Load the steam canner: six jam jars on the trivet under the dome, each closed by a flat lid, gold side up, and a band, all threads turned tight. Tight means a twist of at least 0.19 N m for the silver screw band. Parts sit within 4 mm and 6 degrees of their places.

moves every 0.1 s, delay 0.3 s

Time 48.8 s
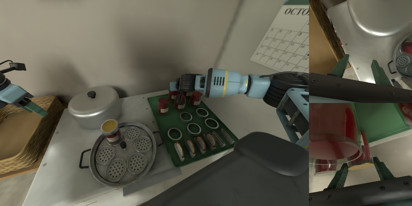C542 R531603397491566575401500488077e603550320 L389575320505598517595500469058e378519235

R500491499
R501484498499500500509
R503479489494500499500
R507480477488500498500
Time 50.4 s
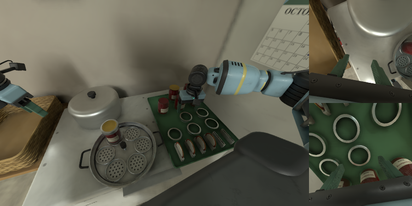C542 R544610353500600500401500487088e611546315 L389575320505598517595500469058e378519234

R501509501
R502517501
R501521501499500499500
R501521501
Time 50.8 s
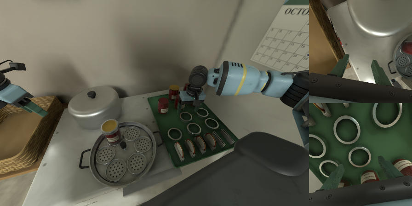C542 R544612353500600500401500487088e611546315 L389575320505598517595500469058e378519235

R501519500500500500500
R500515500
R500508500
hold
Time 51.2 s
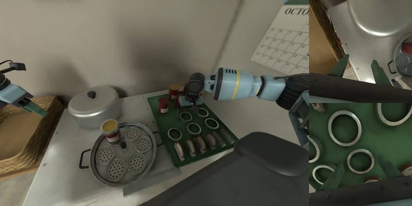C542 R545621353500600499401500488088e610549315 L389575320505598517595500469058e378519234

hold
R500500500500500500460
R500500500500500500460
R500500500500500500460
R500500500500500500460
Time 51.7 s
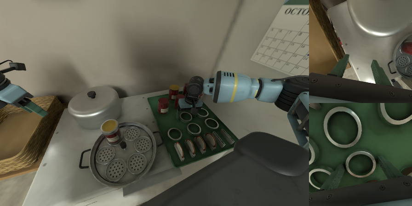C542 R545623353500600500401500487088e610550316 L389575320505598517595500469058e378519235

R500500500500500500490
R500500500500500500490
R500500500500500500490
hold
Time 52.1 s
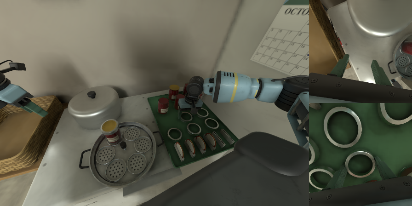C542 R545623353500600500401500488070e610550316 L389575320505598517595500469058e378519235

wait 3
R500491500
R500480500e502490499
R499464500
R500451500500501500500
R500444500
R498445504
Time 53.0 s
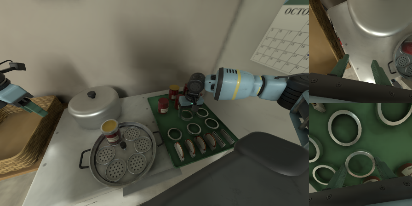C542 R545614353500600500401500487070e610547315 L389575320505598517595500469058e378519234

R492459521499501500500e483484511
R486476540499502500500e470487519
R482489551e462493522
R480498554501501500500e457498522
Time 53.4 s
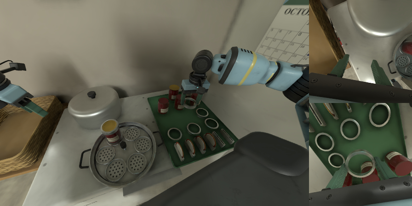C542 R543592358500600500401500489070e608540317 L389575320505598517595500469058e378519235

R481504553e454501520
R483508548501501499500e453502516
R488514532
R495518515
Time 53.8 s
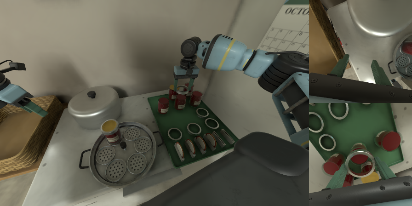C542 R535589380500600499400500491070e590538326 L389575320505599517595500469058e378519234

R500513505
hold
hold
hold
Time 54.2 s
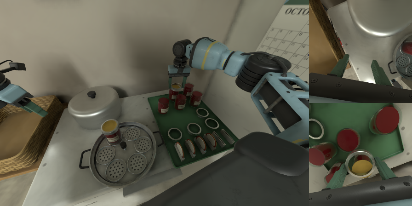C542 R532595388501600499400501491070e580540329 L389575320505599517595500469058e378519234

R499501508
R499502516
R498504519
R498506518501500500500
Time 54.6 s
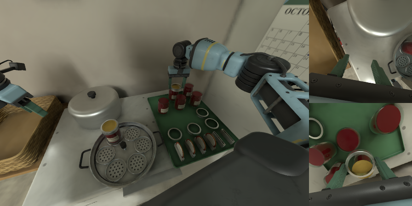C542 R532595390501600499400500492070e578541329 L389575320505598517595500469058e378519235

R499508511
R500510504
R500510501
R500509500500504500500
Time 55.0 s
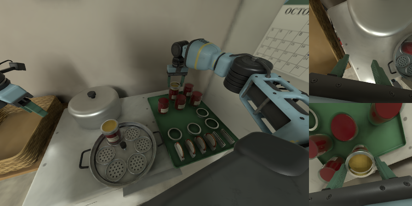C542 R531598397500600500400500492070e570542330 L389575320505598517595500469058e378519234

R500507500500523500500
R500505500500543501500e500500501
R500506500500552500500e501499499
R500506500500554500500e501501500
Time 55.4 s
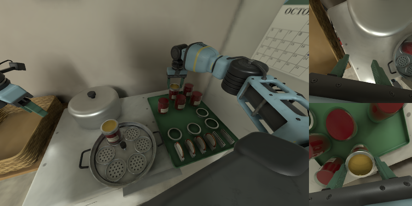C542 R531601397500600500400500506070e570544331 L389575320505598517595500469058e378519235

R500506499500554501500e503502501
R500506499500554501500e503502501
R500506499500554501500e502502501
R500506499500554501500e502502501
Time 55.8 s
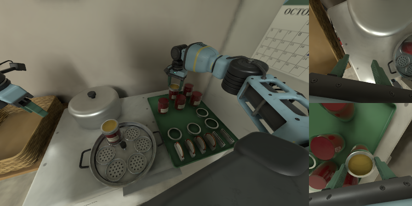C542 R531601397501600500435500576070e570544331 L389576320505598517595500469058e378519235

R499506499500554501500e502501501
R499506499500554501500e502501501
R499506499500554501500e501501501
R499506499500554501500
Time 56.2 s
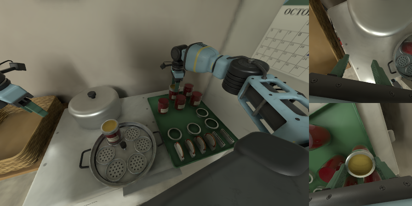C542 R531601397501600500511500599070e570543331 L389575320505598517595500469058e378519235

R499506499500554501500
R499506499500554501500
R499506499499554501500
R499506499499554501500e500499500
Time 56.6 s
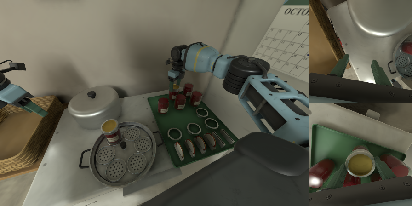C542 R531602397501600500580499560070e570543331 L389575320505598517595500469058e378519235

R499506499500554501500
R499506499500554501500
R499506500500554501500
R498506500499554501500e498500500
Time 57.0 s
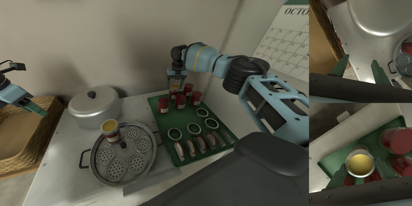C542 R531602397501600500599499483070e570543331 L389575320505598517595500469058e378519235

R499506500500554501500
R499506500500554501500
R499506500500554501500
R499506500500554501500e500499501
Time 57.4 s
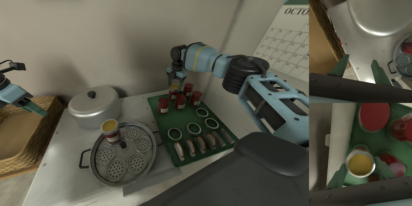C542 R531602397501600500555500417070e570542331 L389575320505598517595500469058e378519235

R499506500500554501500
R499505500500550501500
R499504500500531500500
R499502500500511500511
